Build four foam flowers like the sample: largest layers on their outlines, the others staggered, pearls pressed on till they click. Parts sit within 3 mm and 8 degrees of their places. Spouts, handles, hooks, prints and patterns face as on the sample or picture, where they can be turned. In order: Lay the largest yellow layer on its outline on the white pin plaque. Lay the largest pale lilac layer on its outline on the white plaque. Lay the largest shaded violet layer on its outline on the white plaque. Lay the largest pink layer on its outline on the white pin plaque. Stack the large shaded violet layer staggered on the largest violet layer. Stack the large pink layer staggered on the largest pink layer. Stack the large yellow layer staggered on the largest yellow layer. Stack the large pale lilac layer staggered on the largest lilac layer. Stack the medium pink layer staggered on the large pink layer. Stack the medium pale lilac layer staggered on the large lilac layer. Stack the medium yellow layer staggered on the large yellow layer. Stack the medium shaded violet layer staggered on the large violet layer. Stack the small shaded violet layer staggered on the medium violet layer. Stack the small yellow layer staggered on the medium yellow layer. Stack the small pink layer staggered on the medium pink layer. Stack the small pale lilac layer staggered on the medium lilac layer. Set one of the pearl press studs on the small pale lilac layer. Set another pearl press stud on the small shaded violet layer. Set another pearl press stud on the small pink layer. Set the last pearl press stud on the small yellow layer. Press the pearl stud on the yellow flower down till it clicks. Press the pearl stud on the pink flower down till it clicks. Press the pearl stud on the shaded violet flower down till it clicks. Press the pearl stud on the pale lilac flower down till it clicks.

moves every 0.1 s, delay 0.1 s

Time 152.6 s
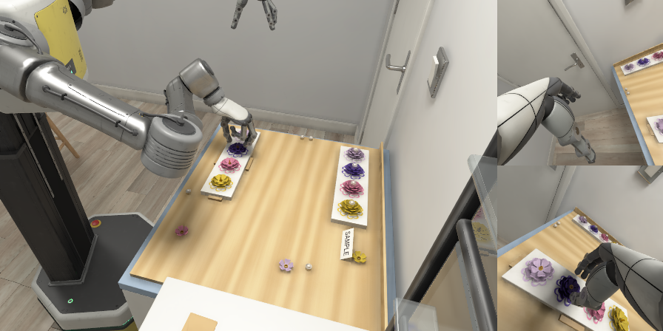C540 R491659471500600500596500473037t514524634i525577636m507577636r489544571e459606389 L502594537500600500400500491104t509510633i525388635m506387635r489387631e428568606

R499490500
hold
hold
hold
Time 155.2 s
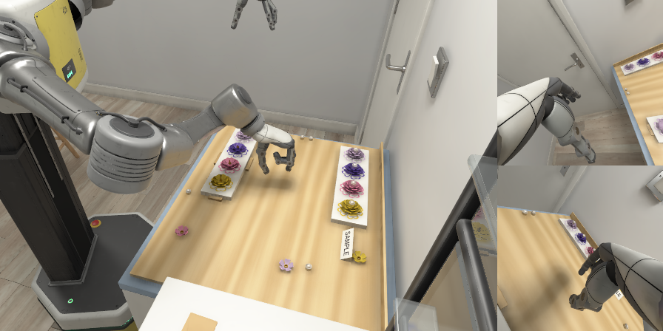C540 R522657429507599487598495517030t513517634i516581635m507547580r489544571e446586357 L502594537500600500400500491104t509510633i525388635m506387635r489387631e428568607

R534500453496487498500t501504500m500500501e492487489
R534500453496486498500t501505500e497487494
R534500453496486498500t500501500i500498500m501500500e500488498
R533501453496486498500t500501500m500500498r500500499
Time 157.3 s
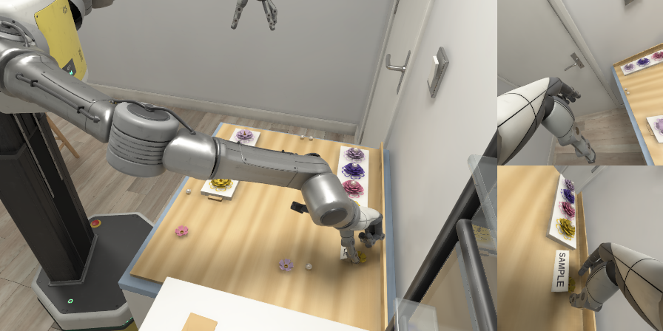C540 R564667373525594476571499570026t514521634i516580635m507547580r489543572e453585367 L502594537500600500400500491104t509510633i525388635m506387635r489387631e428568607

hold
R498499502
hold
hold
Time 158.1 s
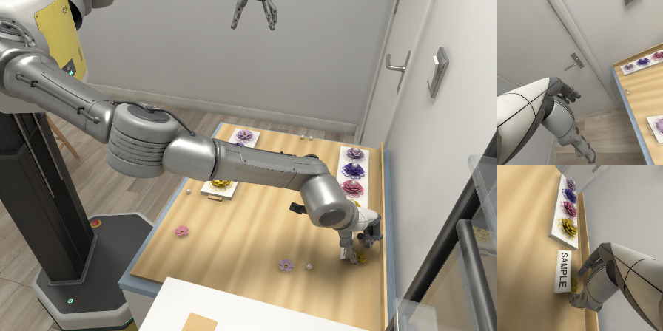C540 R563669374525594476571499570026t514521634i516580635m507547580r489543572e453586367 L502594537500600500400500491104t509510633i525388635m506387635r489387631e428568607

R498507502t501504500i500495500
R498503501
R498501501t501504500i500495500
Rt501503500i500495500
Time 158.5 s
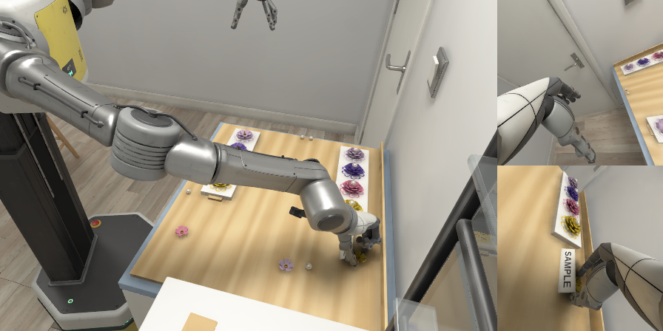C540 R564671374525594477571498570021t514525634i516577636m507547580r489543572e454589368 L502594537500600500400500491104t509510633i525388635m506387635r489387631e428568607

Rt501503500i500494500
Rt500499500i500493499
Ri501492499
Ri501492499
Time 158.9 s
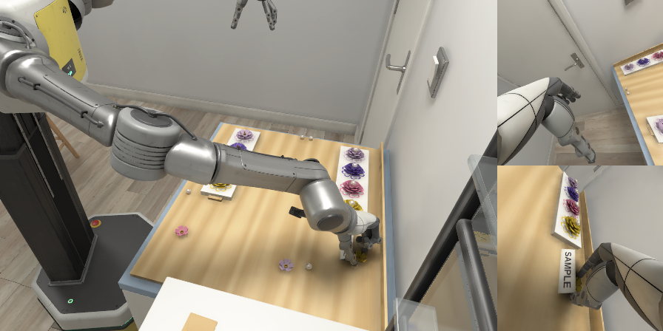C540 R564671374525594477571498570019t514525634i516573636m507547580r489543572e454589368 L502594537500600500400500491104t509510633i525388635m506387635r489387631e428568607

hold
R497501499i501493500
hold
Ri501492499
Ri501489499
hold
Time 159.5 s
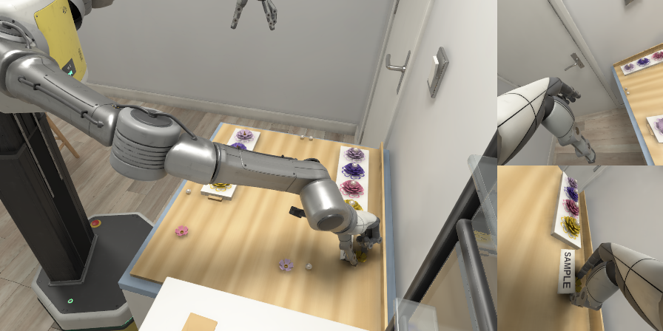C540 R564671374526594477571498570019t514524634i516572637m507547580r489543572e454589368 L502594537500600500400500491104t509510633i525388635m506387635r489387631e428568607

Ri501489499
R496500499i502487498
R496493499i502486498
R495483501t500504500i501491498m500500499r500500499
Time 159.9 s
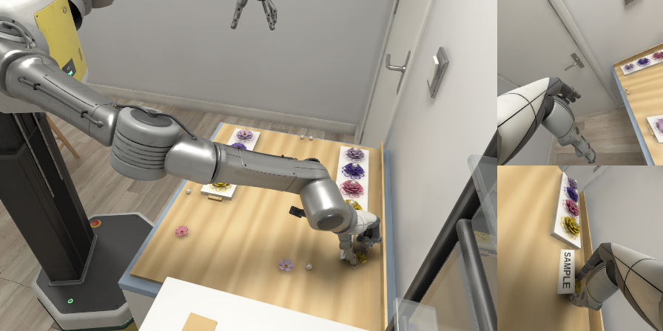C540 R564671374525594477571498570017t514522634i517565637m507547580r489543572e453588368 L502594537500600500400500491104t509510633i525388635m506387635r489387631e428568607

R489472507500499500500i501494498m500500498r500500498e496473487
R481468513500498500500t501506499i501496498m500500497r500500497
R472474519499498500500t501507499i500498499
R466483524500498500500t500503500i499503501m500500502r500500502
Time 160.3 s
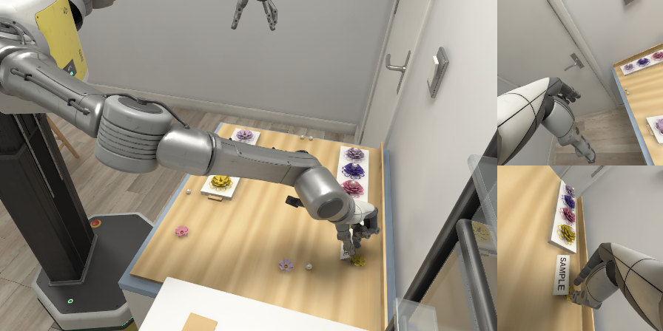C540 R560663376525594477570499571006t515527634i519552635m507547578r489544570e451578362 L502594536500600500400500491104t509510633i525388635m506387635r489387631e428568606

R461493527501497501500t500504501i499505502
R458498529501497501500t500504501
R455501532501497500500t501506500
R452501533501497500500t501507500
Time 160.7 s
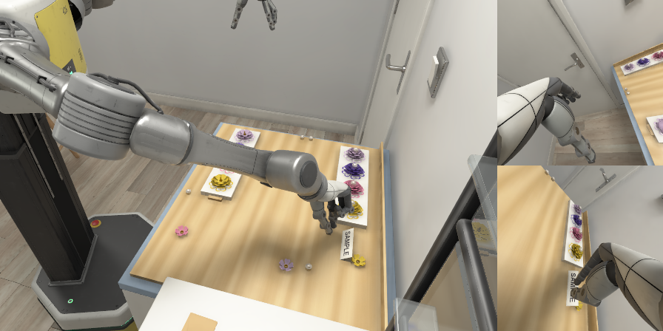C540 R546658386526594477568499574002t516533634i518554635m507547580r489543571e443568353 L502594537500600500400500491104t509510633i525388635m506387635r489387631e428568607

R452500533501497500500t501506500
R453499534500497500500t501505500
R453499534500497500500t501505500
R453500533500496500500t501505500
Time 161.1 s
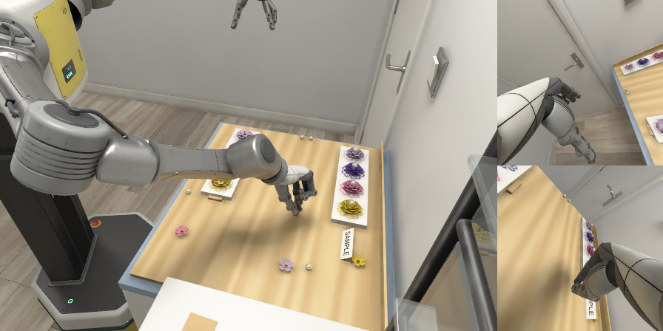C540 R527658400527594478565499576000t517540635i518555635m507547580r489544572e433574343 L502594536500600500400500491104t509510633i525388635m506387635r489387631e428568606

R454500533501496501500t500503500
R454500533501497501500t500503499i500496499m500500499r500500499
R454500533500497501500t500503499m500500498r500500498
R454500532500497500500m500500497r500500497e498508499
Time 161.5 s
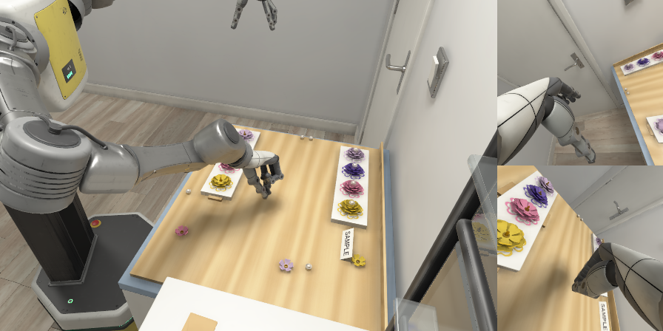C540 R506658415528594480561499579000t517542635i518556636m507547579r489544571e427579339 L502594537500600500400500491104t509510633i525388635m506387635r489387631e428568606

R456500531500497500500e500510501
R459499529500497500500e502510502
R462500527500497501500e504512504
R466501524
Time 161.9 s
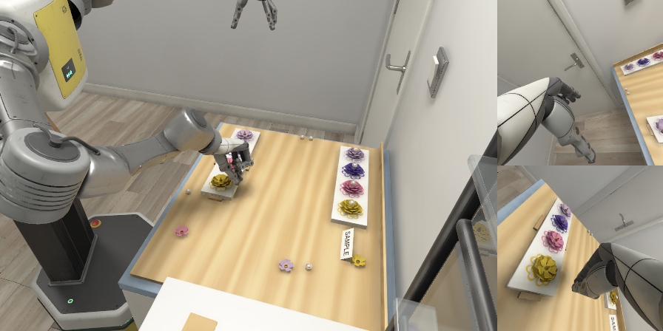C540 R488658427529594481557498582000t517542635i518555635m507547577r489544568e427583339 L502594537500600500400500491104t509510633i525388635m506387635r489387631e428569606

R474501519500498501500i500498499
R482503512
R491502506500499500500i500499500
Rt501503499i500502500m500500502r500500501
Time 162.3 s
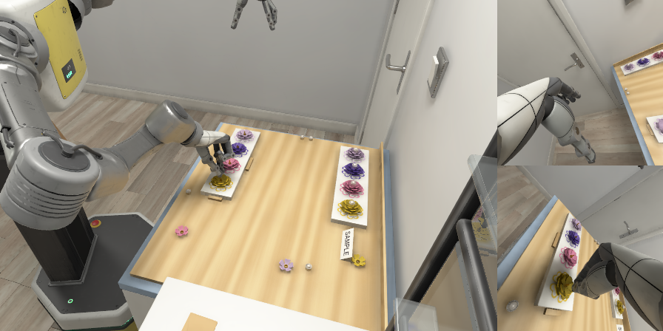C540 R479659434529594482556499583000t517541635i518553635m507547577r489544568e428587341 L502594537500600500400500491104t509510633i525388635m506387635r489387631e428568606

Rr500500502
Rm500500502
Ri500501500
hold
R499500500
hold
R500500500
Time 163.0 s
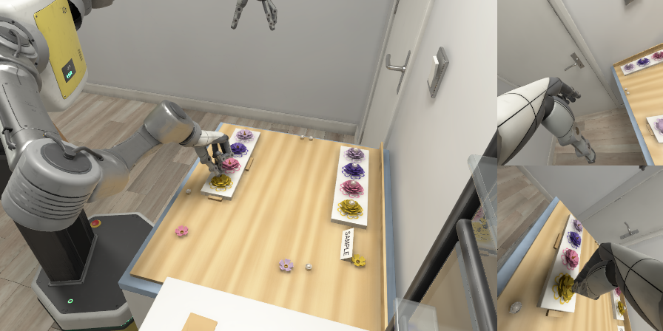C540 R479660434529594482555499583000t517541635i518554635m507547579r489544570e428587341 L502594537500600500400500491104t509510633i525388635m506387635r489387631e428568606

hold
hold
hold
hold
hold
hold
hold
hold
hold
Ri500502500
hold
hold
hold
hold
hold
Rt501503499
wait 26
Ri500503500
hold
hold
hold
hold
hold
hold
hold
hold
hold
hold
hold
hold
hold
hold
hold
hold
hold
hold
R506496494
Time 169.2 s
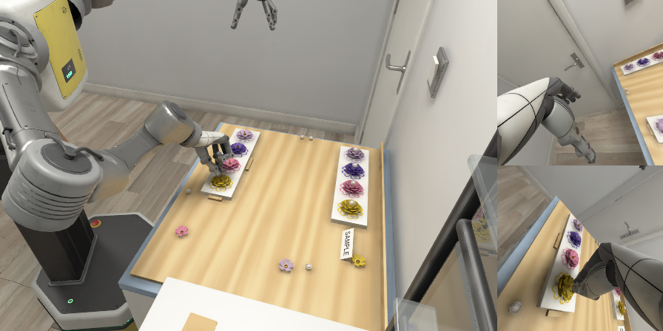C540 R479660434529594482555499583000t517541635i519554635m507547579r489544570e428587341 L502594537500600500400500491104t509510633i525388635m506387635r489387631e428568606

R515494487
R526494480500501500500
R532497476t501502499
R537498472500502500500t500497500i499509502
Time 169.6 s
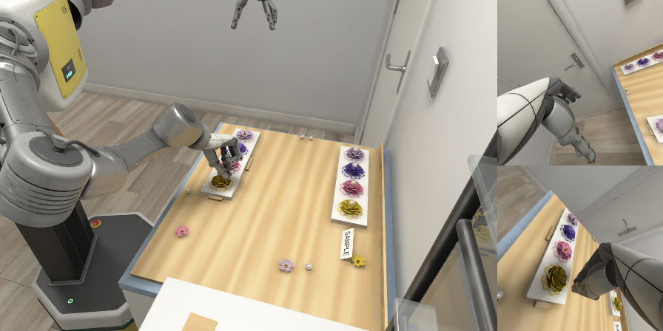C540 R487658428529594482556499583000t517541635i519554635m507547579r489544570e427583339 L502594537500600500400500491104t509510633i525388635m506387635r489387631e428568606

R539499470t498486500i498520502r500500501
R542499467500502499500t497480499i498527501m500500501
R544499466500502499500i498520498e507487504
R546498465500503499500
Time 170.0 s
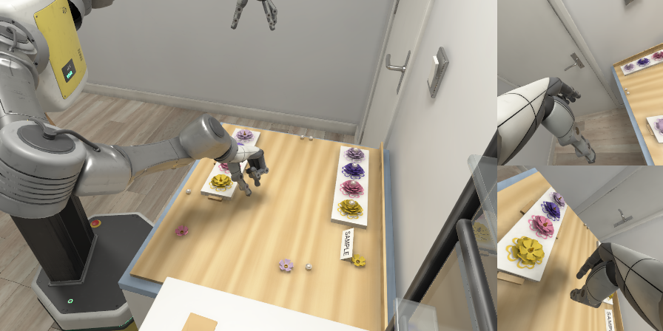C540 R504658415528594481558499582020t514525634i517576637m507547580r489544571e426578339 L502594537500600500400500491104t509510633i525388635m506387635r489387631e428568606

R546498465
R545499465500502500500t500500501
R545498466500502500500t500501500i500499500
R545498466t500501500
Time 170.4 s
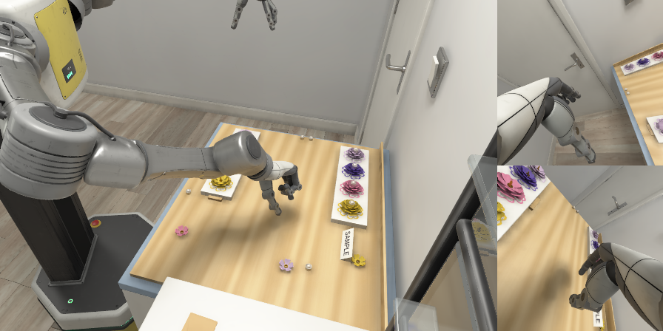C540 R526658399527594481560499580027t514521634i516582635m507547580r489544571e433571343 L502594536500600500400500491104t509510633i525388635m506387635r489387631e428568606

R544499467499502499500
R539499471499502499500
R532498475499502500500
R530496477499502499500t500501500i500499500
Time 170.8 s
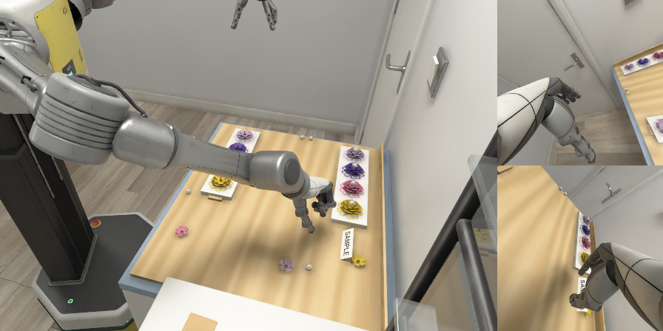C540 R542659386527594480562498578027t514521634i516581635m507547580r489544571e443563353 L502594536500600500400500491104t509510633i525388635m506387635r489387631e428568606

R531497477499502499500
R532502475499502500500
R532509474
R531514476499501500500
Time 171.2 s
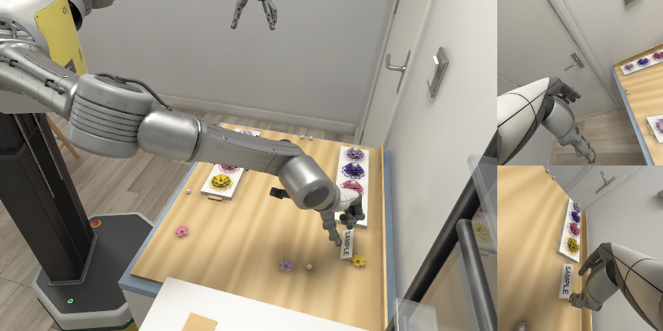C540 R557659376527594479564498577025t514522634i516580635m507547580r489544571e449574359 L502594537500600500400500491104t509510633i525388635m506387635r489387631e428568607

R520519484500501500500
R509519493
R501513498499501500500
hold
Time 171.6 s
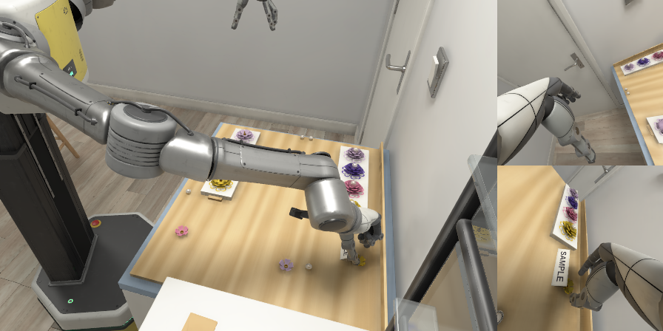C540 R563666371527594480565498576025t514522634i516580635m507547580r489544571e453585366 L502595537500600500400500491104t509510633i525388635m506387635r489387631e428568607

hold
hold
hold
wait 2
R498497502
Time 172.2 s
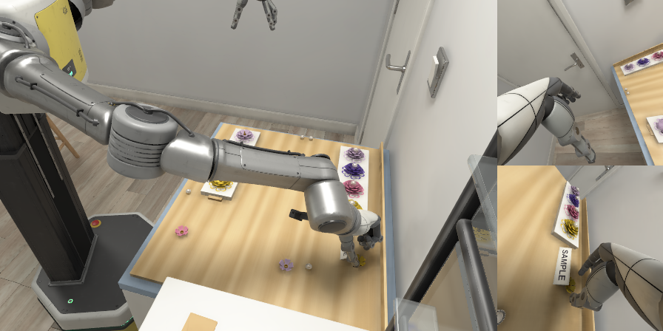C540 R563667371526594479565499576025t514522634i516580635m507547580r489544571e453586367 L502594537500600500400500491104t509510633i525388635m506387635r489387631e428568607

hold
hold
hold
R497500501500496500500
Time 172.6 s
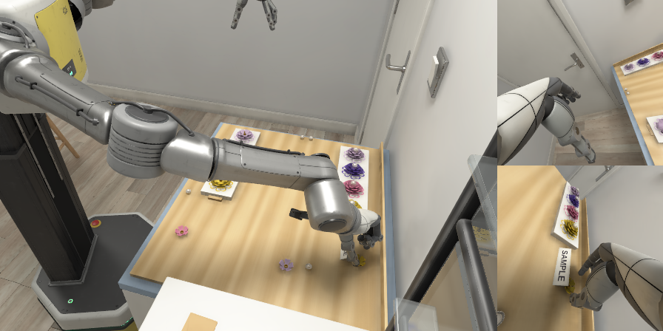C540 R563666371527594479565499576025t514522634i516580635m507547580r489544571e453586367 L502594537500600500400500491104t509510633i525388635m506387635r489387631e428568607

R497502501500491500500
R497503500500489500500
R498504501500490500500
R498506501500494500500
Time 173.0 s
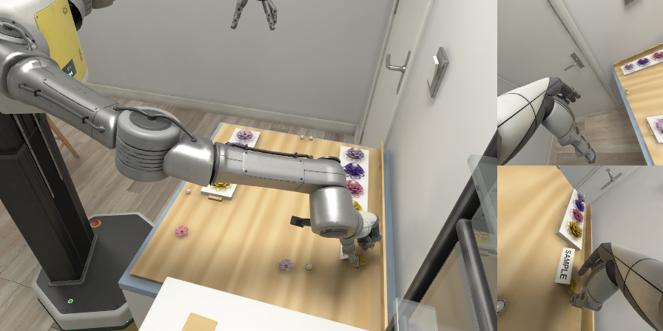C540 R563668371529594483554499584025t514522634i516580635m507547580r489544571e455591371 L502594536500600500400500491104t509510633i525388635m506387635r489387631e428568607

R497509502t500501500i500499500
R496507501t501504500i500495500
R496503502
R496500501t501504500i500495500
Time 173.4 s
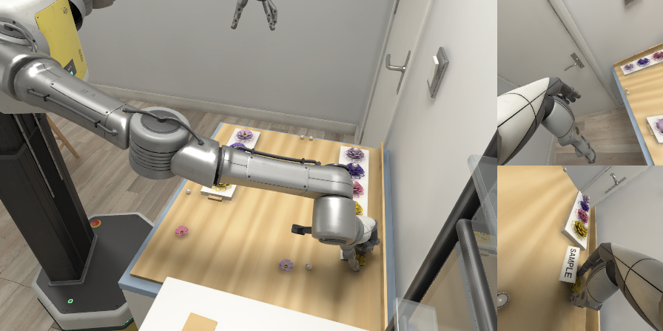C540 R563671371529594483553499585022t514524634i516578635m507547580r489544571e457594376 L502594537500600500400500491104t509510633i525388635m506387635r489387631e428568607

Rt501504500i500495500
Ri500494500
R497500501t501504500i501493500
Rt501505500i501492499
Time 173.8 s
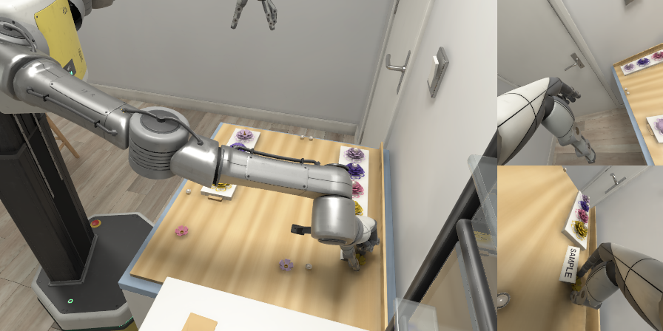C540 R563671372530594483553499585019t515526634i516576636m507547580r489544571e457594376 L502594537500600500400500491104t509510633i525388635m506387635r489387631e428568607

Ri501491499
Rt500499500
R496499500t500502499i500496499m500500499r500500499
Rm500500498r500500498
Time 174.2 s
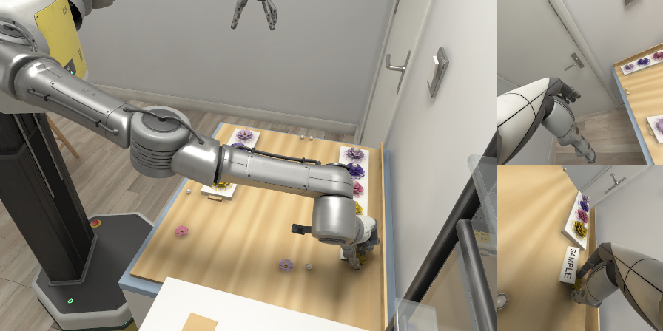C540 R563671372530594483553498585016t515528634i516573636m507547580r489544571e457594377 L502594537500600500400500491104t509510633i525388635m506387635r489387631e428568607

R496498500t501505499i501496499m500500498
Rt500504500m500500498r500500498
hold
hold
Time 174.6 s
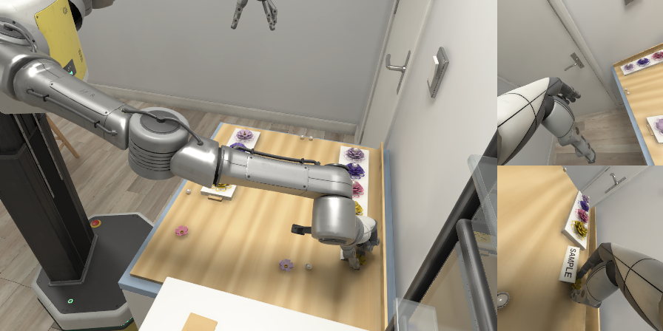C540 R563671371529594483553499585014t515529634i516573636m507547578r489544568e457594376 L502594537500600500400500491104t509510633i525388635m506387635r489387631e428568607

hold
R496489501
R495479503e495484485
R489470508e487472470
